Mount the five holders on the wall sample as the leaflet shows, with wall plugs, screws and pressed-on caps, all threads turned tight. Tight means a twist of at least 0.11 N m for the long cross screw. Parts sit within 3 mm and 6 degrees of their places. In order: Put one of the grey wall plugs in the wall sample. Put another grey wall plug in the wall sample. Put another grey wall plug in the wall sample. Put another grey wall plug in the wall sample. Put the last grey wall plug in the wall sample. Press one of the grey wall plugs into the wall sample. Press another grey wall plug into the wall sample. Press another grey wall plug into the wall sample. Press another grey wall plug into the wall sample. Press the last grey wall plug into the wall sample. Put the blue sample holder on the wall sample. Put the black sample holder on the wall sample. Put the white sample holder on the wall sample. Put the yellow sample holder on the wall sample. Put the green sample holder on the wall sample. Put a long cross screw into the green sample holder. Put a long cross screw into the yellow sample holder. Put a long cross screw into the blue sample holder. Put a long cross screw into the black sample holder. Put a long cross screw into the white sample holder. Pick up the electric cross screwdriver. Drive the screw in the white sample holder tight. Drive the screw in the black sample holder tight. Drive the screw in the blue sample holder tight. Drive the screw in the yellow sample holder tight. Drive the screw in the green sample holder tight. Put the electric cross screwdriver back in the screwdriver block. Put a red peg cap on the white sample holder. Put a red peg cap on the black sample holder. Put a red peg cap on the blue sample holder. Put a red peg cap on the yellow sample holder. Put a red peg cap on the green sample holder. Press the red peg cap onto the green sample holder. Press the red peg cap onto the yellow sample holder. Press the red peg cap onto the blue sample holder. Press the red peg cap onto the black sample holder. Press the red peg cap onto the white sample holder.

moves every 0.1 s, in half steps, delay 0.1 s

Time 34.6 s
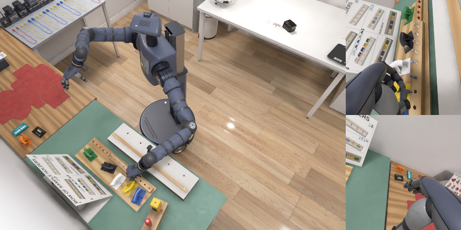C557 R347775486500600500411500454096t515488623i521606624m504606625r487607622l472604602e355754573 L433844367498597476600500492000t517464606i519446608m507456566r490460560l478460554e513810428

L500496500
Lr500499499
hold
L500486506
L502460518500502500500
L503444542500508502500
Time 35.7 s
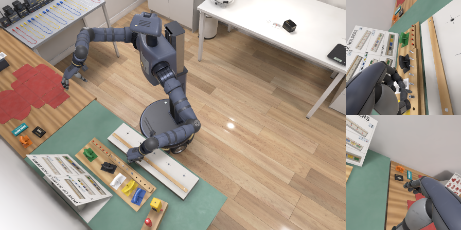C557 R347775486500600500411500454096t515488623i521606624m504606625r487607622l472604602e355754573 L435829392491597477597504476000t518464606i519446608m507456566r490459559l478459553e521817435

L509508618504524504500
L509524606504520502500
L506538584504514500500
L503552554504510500500
L501546526
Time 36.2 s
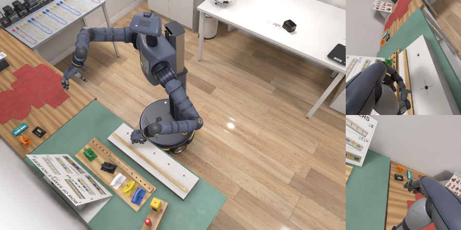C557 R347775486500600500411500454096t515488623i521606624m504606625r487607622l472604602e355754573 L436835419484597481591507459000t518464606i519446608m507456566r490459559l478459553e526828448

L500522508
L500504502
hold
hold
L500508500500500502500
L498516500
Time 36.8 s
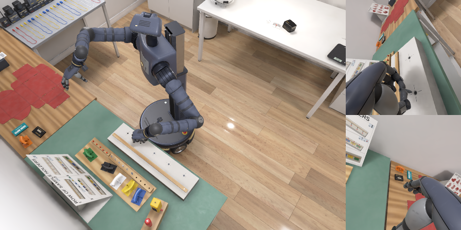C557 R347775486500600500411500454096t515488623i521606624m504606625r487607622l472604602e355754573 L436840421484597482590508458000t518464606i519446608m507456566r490459559l478459553e526830450

L500518500
L500514500
L500512500
L500512500
L500516500
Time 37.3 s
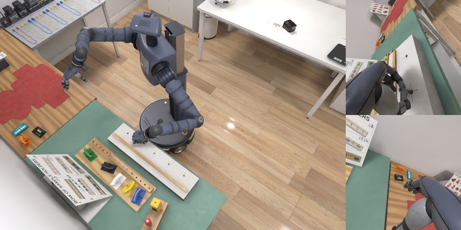C557 R347775486500600500411500454096t515488623i521606624m504606625r487607622l472604602e355754573 L436844421483597482590508458000t518464606i519446608m507456566r490459559l478459553e527831452

L500518502
L500512502
hold
hold
Lt501497499i500503498
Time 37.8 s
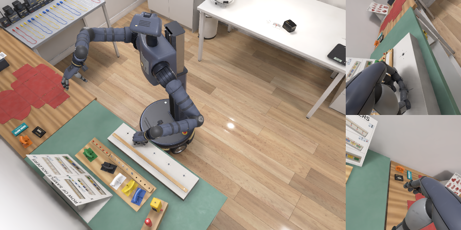C557 R347775486500600500411500454096t515488623i521606624m504606625r487607622l472604602e355754573 L436847421483597482590508458000t518464606i519446608m507456566r490459559l478459553e527832453

Lt500499500i500501500
Lt500501500i500499500
Lt500502500i500498500
Lt500504500i500497499
Lt500505500i500496500
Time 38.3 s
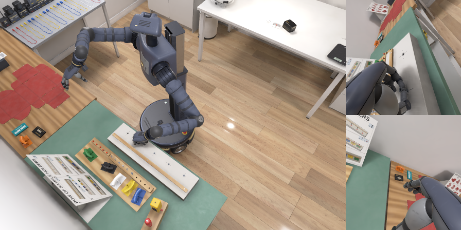C557 R347775486500600500411500454096t515488623i521606624m504606625r487607622l472604602e355754573 L436847421483597482590508458001t518466606i519444608m507456566r490459559l478459553e527832453

Lt500505500i499492500m500501504r500500502l500500502
Lt500501500m500500506r500500504
Lm500500506l501502503
Lm500500505r500500503l501502504
L500498500r500500502
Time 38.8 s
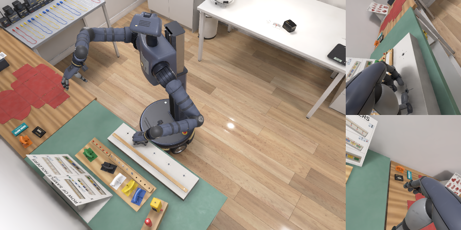C557 R347775486500600500411500454096t515488623i521606624m504606625r487607622l472604602e355754573 L436847421483597482590508458008t518469606i518436608m507456572r490459563l479461557e527832453

L500488500r500500502
L500476500r500500502l500500502
L500468500
L500464500r500501501l500500501
L500476500r500501501
